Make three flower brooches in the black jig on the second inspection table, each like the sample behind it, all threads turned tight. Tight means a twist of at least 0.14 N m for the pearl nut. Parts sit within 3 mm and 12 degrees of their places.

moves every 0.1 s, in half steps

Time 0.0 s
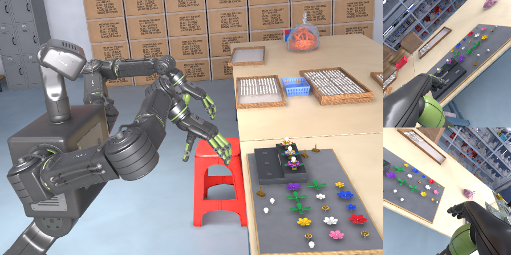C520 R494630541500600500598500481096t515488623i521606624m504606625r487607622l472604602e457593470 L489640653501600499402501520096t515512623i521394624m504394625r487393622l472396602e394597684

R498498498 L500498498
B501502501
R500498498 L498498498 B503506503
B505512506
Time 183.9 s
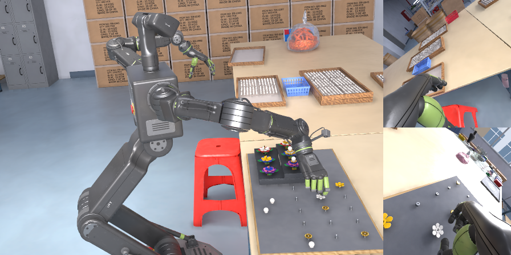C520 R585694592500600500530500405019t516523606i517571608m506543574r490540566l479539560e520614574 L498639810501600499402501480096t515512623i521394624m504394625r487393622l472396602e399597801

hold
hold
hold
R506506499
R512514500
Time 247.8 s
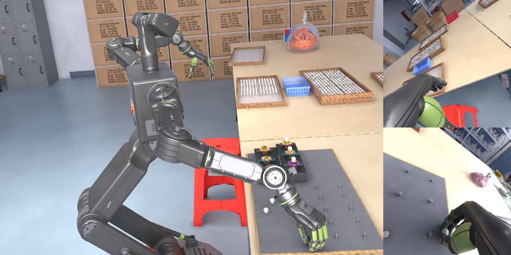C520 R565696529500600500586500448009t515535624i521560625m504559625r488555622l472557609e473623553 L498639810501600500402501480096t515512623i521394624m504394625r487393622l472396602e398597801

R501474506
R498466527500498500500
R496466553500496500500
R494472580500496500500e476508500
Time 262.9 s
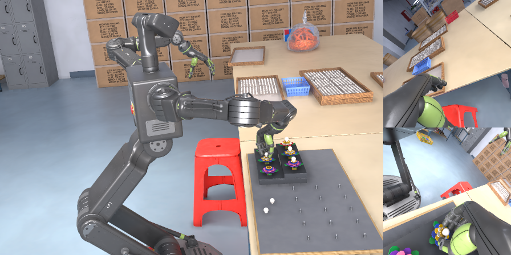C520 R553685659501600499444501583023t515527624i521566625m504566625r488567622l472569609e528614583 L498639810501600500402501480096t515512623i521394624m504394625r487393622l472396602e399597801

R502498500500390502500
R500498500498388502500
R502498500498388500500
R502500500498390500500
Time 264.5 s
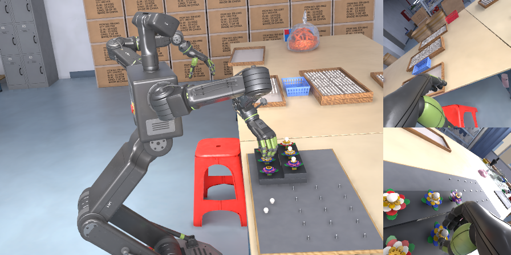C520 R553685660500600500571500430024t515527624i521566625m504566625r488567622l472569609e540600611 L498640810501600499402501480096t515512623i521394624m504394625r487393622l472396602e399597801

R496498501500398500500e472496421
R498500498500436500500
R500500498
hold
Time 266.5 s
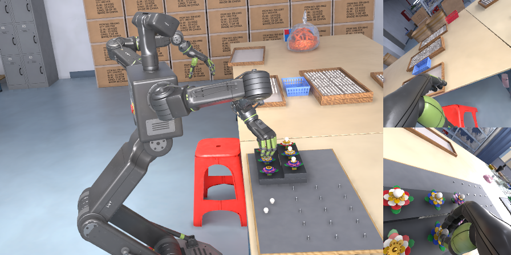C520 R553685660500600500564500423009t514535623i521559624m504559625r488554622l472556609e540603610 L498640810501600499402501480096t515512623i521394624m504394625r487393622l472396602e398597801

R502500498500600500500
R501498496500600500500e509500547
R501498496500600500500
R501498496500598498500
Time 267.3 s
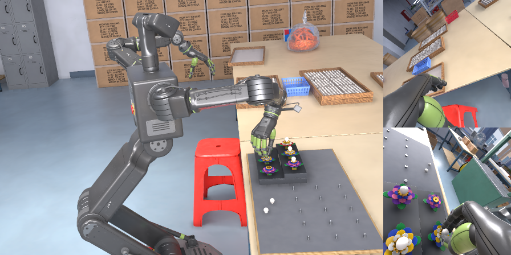C520 R553685659500600499426500433009t514535624i521559624m504559625r488554622l472556609e543610617 L498640810501600499402501480096t515512623i521394624m504394625r487393622l472396602e399597801

R497500496502598500500t502505499
R497498496502598498500
R497498496500600498500
R497500496500600500500
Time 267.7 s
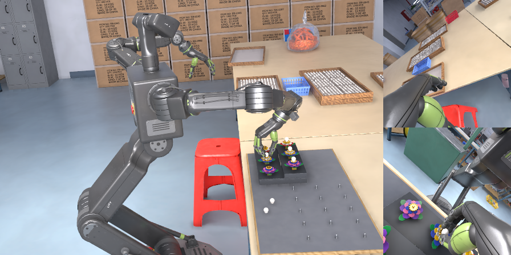C520 R553684659500600499400500502009t515535624i521559624m504559625r488554622l472556609e540613606 L498640810501600499402501480096t515512623i521394624m504394625r487393622l472396602e399597801

R497500496502598500500
R497500496502598498500
R498500498500598498500
R498500498500600498500
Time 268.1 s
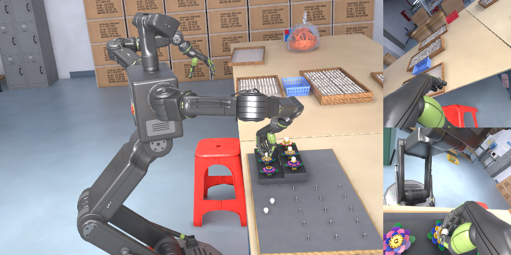C520 R553685659500600499428501570009t515535624i521559624m504559625r488554622l472556609e533614590 L498640810501600499402501480096t515512623i521394624m504394625r487393622l472396602e399597801

R498500498502600498500
R498498498502592498500t502503499i500499500m500498499e450486439
R498500498502556500500t501501500m500499500
R498500500502520498500t500499500i500501500m500501500r500501500l500501500
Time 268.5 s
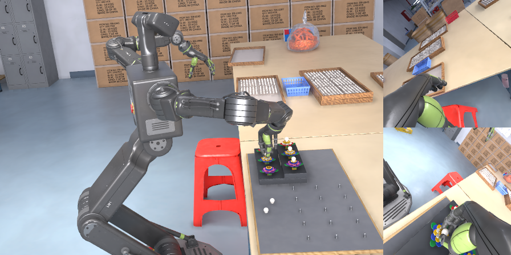C520 R553684659499600500475500597009t515535624i521559625m504559625r488554622l472556609e524611578 L498639810501600499402501480096t515512623i521394624m504394625r487393622l472396602e398596801

Rt500497500i500503500m500503500r500504500l500504500
Rt500495500i500505500m500505500r500506500l500506500
Rt500494500i500507500m500507500r500509499l499511500
Ri500504500r500508500l500510500
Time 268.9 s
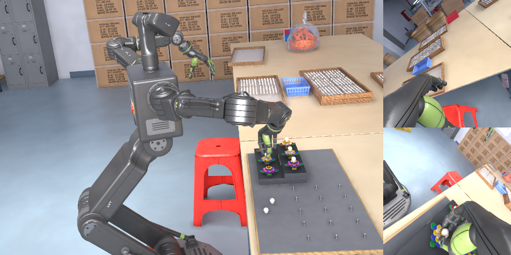C520 R553685659500600500475500597021t515529624i521565625m504565625r488562621l471565610e523611578 L498640810501600499402501480096t515512623i521394624m504394625r487393622l472396602e398597801

Rr500507500l501507500
R500498498500492500500
R502500498500454500500
R502500498500412500500
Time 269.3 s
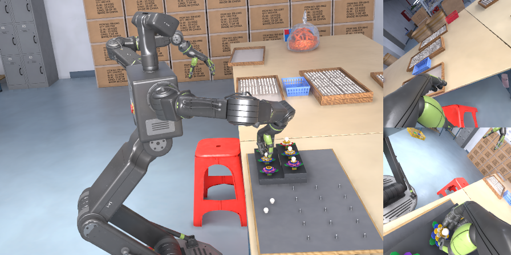C520 R553685659501600500453501588024t515528624i521566625m504567625r488567622l473569609e525612580 L498639810501600499402501480096t515512623i521394624m504394625r487393622l472396602e398597801

R502500500500394502500
R502498500500390502500e555504585
R502498500498390500500
R502498498498390500500
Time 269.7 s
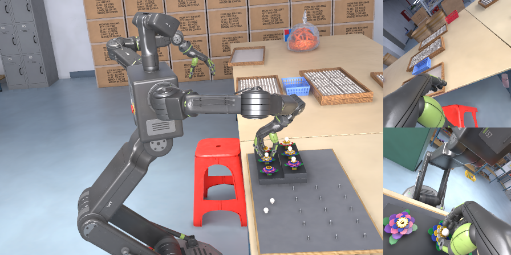C520 R553685659500600500403500524024t515528624i521566625m504567625r488567622l473569609e536614597 L498640810501600499402501480096t515512623i521394624m504394625r487393622l472396602e399597801

R500498500498390500500
R500498498498390500500
R502498498498390500500e518486564
R502498500498390500500
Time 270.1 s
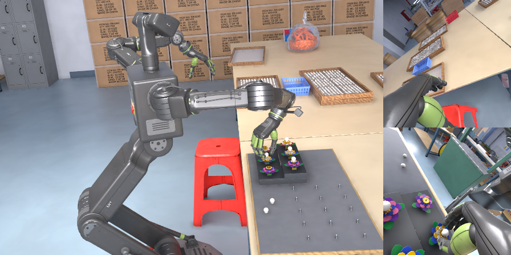C520 R553685659500600500417500444024t515528624i521566625m504567625r488567622l473569609e542613612 L498640810501600499402501480096t515512623i521394624m504394625r487393622l472396602e399597801

R500498500500390500500
R500498500500390500500e501456536
R500498498500390498500
R500498500500390498500
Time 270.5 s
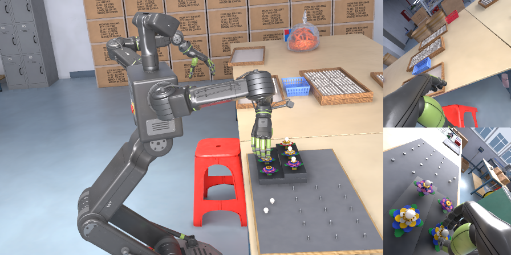C520 R553685660500600500486500401024t515528624i521566625m504567625r488567622l473569609e543606619 L498640810501600499402501480096t515512623i521394624m504394625r487393622l472396602e399597801

R498498500500392500500e493470495
R500498498498392500500
R498498498500392500500e488482463
R498498500500392502500
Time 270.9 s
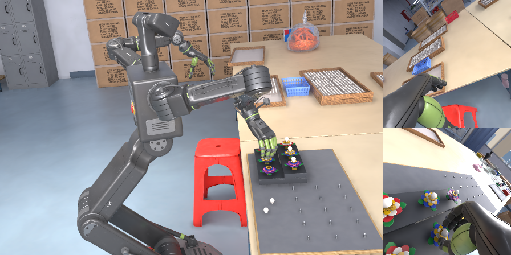C520 R553685660500600500564500423024t515528624i521566625m504567625r488567622l473569609e541600615 L498640810501600499402501480096t515512623i521394624m504394625r487393622l472396602e399597801

R498498500500392500500
R498500500500400500500e473504417
R498500498500436500500
R500498498
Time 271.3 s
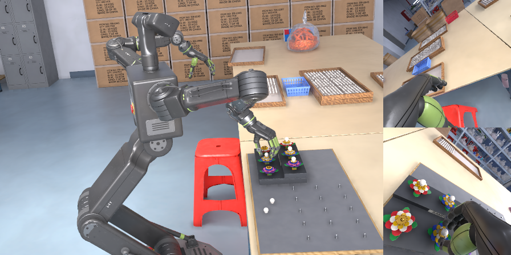C520 R553685660500600499596500472024t515528624i521566625m504567625r488567622l473569609e536600600 L498639810501600499402501480096t515512623i521394624m504394625r487393622l472396602e399597801

hold
hold
Rt500504500i500496500m500495500r500495500l500495500
Ri500492500
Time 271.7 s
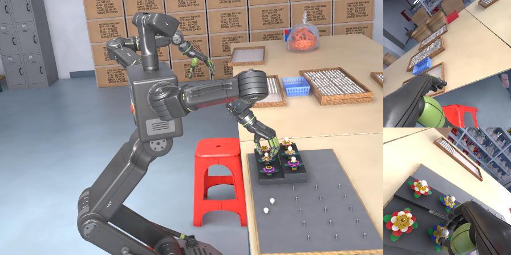C520 R553684660500600499596500472020t515529624i521564625m504564625r488565622l473567610e536600600 L498640810501600499402501480096t515512623i521394624m504394625r487393622l472396602e398597801

Ri500497500m500495500r500495500l500495500
Rt500503500i500497500m500495500r500495500l500495500
Rt500503500i500498500
hold
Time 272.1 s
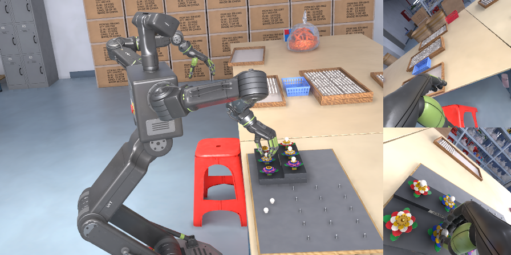C520 R553684660500600500596500472011t515533624i521559625m504559625r488559622l472561610e536600600 L498640810501600499402501480096t515512623i521394624m504394625r487393622l472396602e399597801

Rt500499500i500501500r500497500l500497500
Rt500503499i500500499m500499499r500496500l500496500
R500500498500506500500t500506498i500498499m500498499
R502500498500542500500
R504500497502580500500
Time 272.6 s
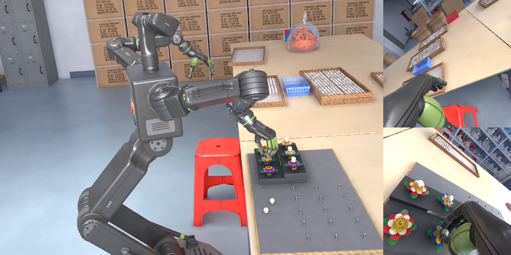C520 R553684660500600500591500459009t515534623i521559624m504559625r488555622l472557610e537601603 L498639810501600499402501480096t515512623i521394624m504394625r487393622l472396602e398597801

R502500498500596500500t501504499
R502500498500598500500
R501500496500598500500m500497499e515520544
R501500496500600500500e509498547
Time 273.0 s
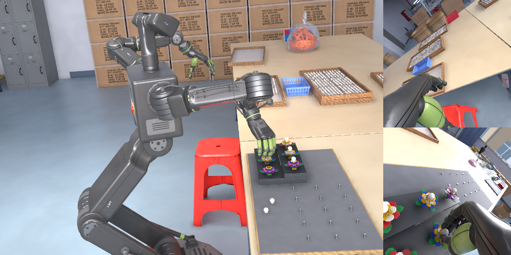C520 R553685660500600500540500408009t514535623i521558624m504558625r488555622l472557610e542606614 L498640810501600499402501480096t515512623i521394624m504394625r487393622l472396602e399597801

R499498496500600500500
R499498496500600500500t502504499
R499500496500600500500i500498500l500499500
R499500496500598500500
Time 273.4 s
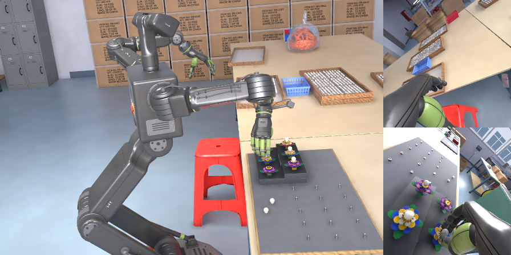C520 R553685660500600500465500406009t515535623i521558625m504558625r488555622l472557610e543609618 L498640810501600499402501480096t515512623i521394624m504394625r487393622l472396602e399597801

R499500496500598500500r500499500
R499500496500598500500e496512474
R499500496500598498500
R499500496500598498500
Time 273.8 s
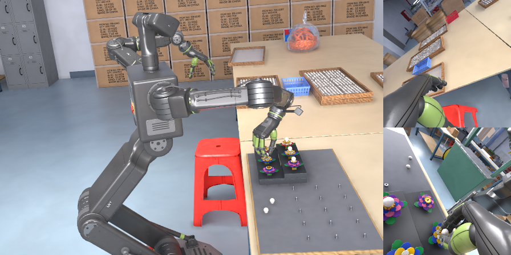C520 R553685659500600499410500456009t515535623i521558625m504558625r488554622l472556610e542612613 L498640810501600499402501480096t515512623i521394624m504394625r487393622l472396602e399597801

R497500496502600498500i499498499
R497500496502600498500
R497500496502598500500
R498500498502598500500
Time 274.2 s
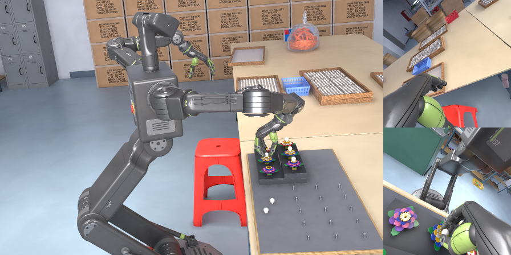C520 R553685659500600499404500530009t515534623i521558624m504558625r488554622l472556610e537614598 L498640810501600499402501480096t515512623i521394624m504394625r487393622l472396602e399597801

R498500498502600498500
R498500498500600498500
R498500498500598498500
R498500498502590498500t501503500m500498500
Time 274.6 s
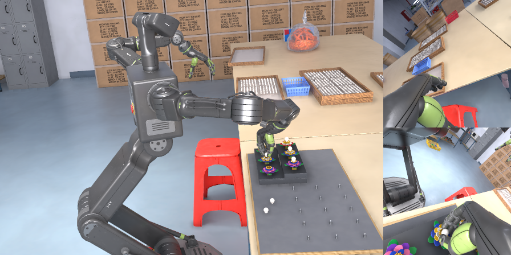C520 R553685659500600499451501587008t515534623i521558624m504558625r488554622l472556610e527613582 L498640810501600499402501480096t515512623i521394624m504394625r487393622l472396602e398597801

R498500498502558498500t500501500i500499500m500499500
Rt500499500i500501500m500501500r500501500l500501500
Rt500497500i500503500m500503500r500504500l500504500
Rt500495500i500506500m500505500r500506500l500506500
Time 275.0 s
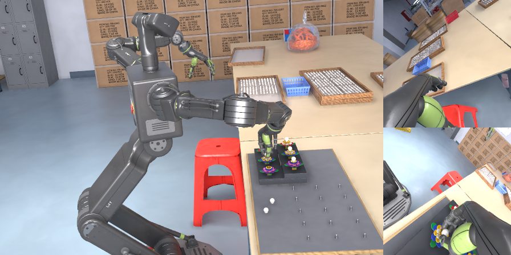C520 R553685659500600499475501597011t515533624i521559625m504559625r488555622l472557610e523612577 L498640810501600499402501480096t515512623i521394624m504394625r487393622l472396602e398597801

hold
Rt500498500i500503500m500505500r500505500l500505500
Rt500498500i500502500r500508500l500508500
R500500500502492500500i500502501
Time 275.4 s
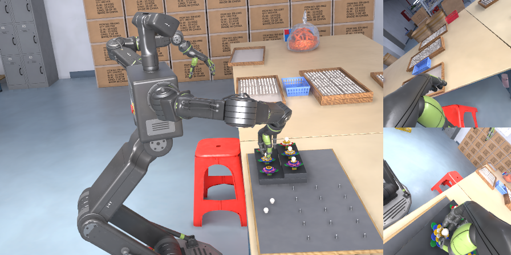C520 R552685659500600499474501597020t515529624i521564625m504565625r488562622l472565610e523612577 L498640810501600499402501480096t515512623i521394624m504394625r487393622l472396602e399597801

R502500498500454500500m500501500
R502500498498414500500
R502500500500394502500e556506575
R502498500500390502500t500499501
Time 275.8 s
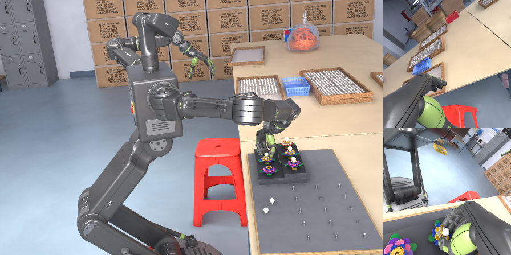C520 R553685659500600500428500570023t515528624i521566626m504566625r488567622l472569610e531614587 L498639810501600499402501480096t515512623i521394624m504394625r487393622l472396602e398597801

R502498500500390500500
R500498498498388500500
R500498498498388500500
R502498500498390500500e525490575
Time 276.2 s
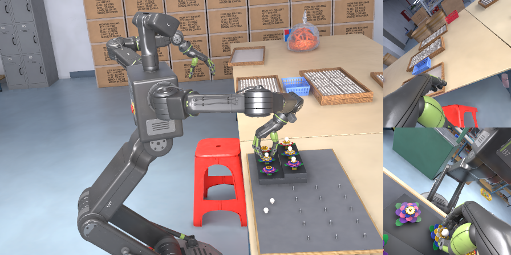C520 R553685659500600501400500493024t514527625i521566626m504566625r488567622l472569610e540615605 L498640810501600499402501480096t515512623i521394624m504394625r487393622l472396602e399597801

R502498500498390500500
R502498500498390500500
R502498498500390500500e507466547
R500498498500390500500e502452538
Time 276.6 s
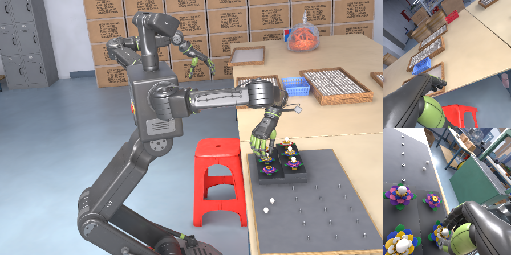C520 R553685659499600500438500421024t515527625i521566626m504566625r488567622l472569610e543610617 L498640810501600499402501480096t515512623i521394624m504394625r487393622l472396602e399597801

R500498500500390498500
R498498500500390500500
R498498500500390500500
R500498500500392500500
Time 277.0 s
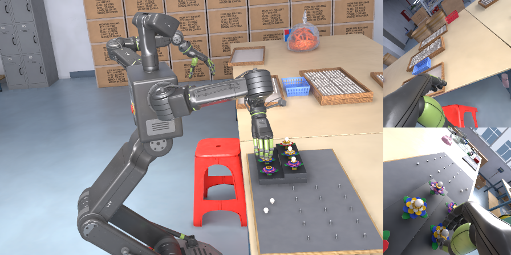C520 R553685660500600500518500402024t515527625i521566626m504566625r488567622l472569610e542604618 L498640810501600499402501480096t515512623i521394624m504394625r487393622l472396602e399597801

R498498500500392500500
R498498498500392500500
R498498498500392500500
R498498498500398500500e472496419
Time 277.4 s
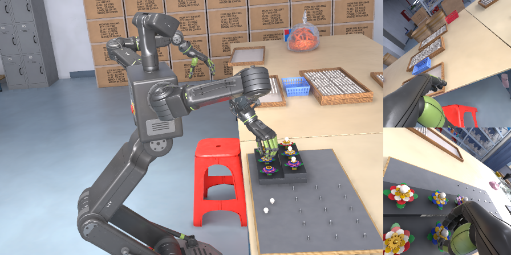C520 R553685660500600500585500447024t515527625i521566626m504566625r488567622l472569610e538599607 L498640810501600499402501480096t515512623i521394624m504394625r487393622l472396602e399597801

R498498498500438500500
R500500498500480500500
hold
hold
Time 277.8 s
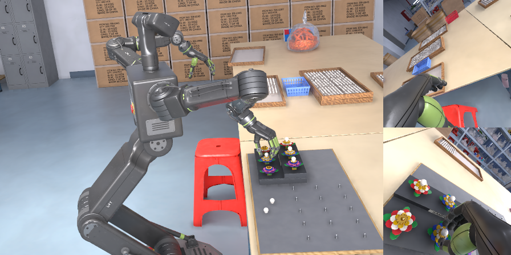C520 R553685660500600499596500473024t515527625i521566626m504566625r488567622l472569610e536600600 L498640810501600499402501480096t515512623i521394624m504394625r487393622l472396602e398597801

Rt500506500i500494500m500495500r500495500l500494500
R500498498
Rt500506500i500494500m500495500r500495500l500494500
Rt501502499i500498499m500499499r500495500l500496500
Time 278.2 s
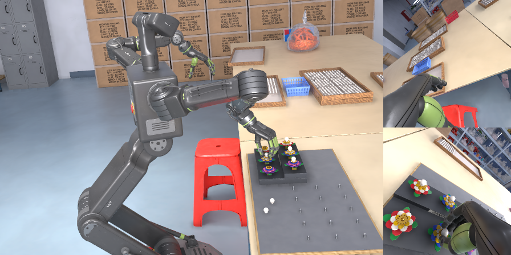C520 R553685660500600499596500472013t515533625i521560626m504561625r488562622l472563610e536600600 L498640810501600499402501480096t515512623i521394624m504394625r487393622l472396602e398597801

Rt501506498i500496499m500498499
Rt501507498i500496499r500493500l500494500
R502500498502506500500t500504499i500497499r500495500
R502500498502542500500i500497499
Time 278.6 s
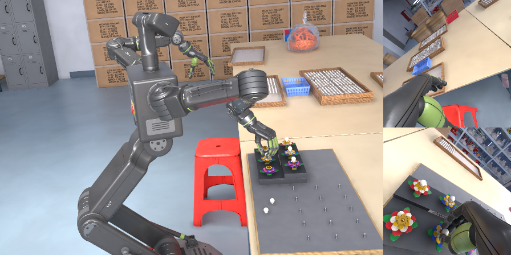C520 R553685660500600500595500470009t515535624i521559625m504560625r488555622l472557610e536600601 L498640810501600499402501480096t515512623i521394624m504394625r487393622l472396602e398597801

R502500498500580500500
R502500498500596500500
R502500498500600500500t502504499
R502500498498600500500t502505499e516518550
